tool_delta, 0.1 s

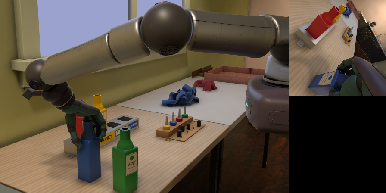R -161 347 874, 22 97 -14, 53 0 85, 43, tips 16 19 124, 21 76 125, 4 76 125, -13 76 121, -27 74 110. Base. Camera 458, 0 24 97, 100 -1 0

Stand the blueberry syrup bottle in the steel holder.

R497501487500500500485t501526493i499483497m500491498r500497499l500499500 B500500500
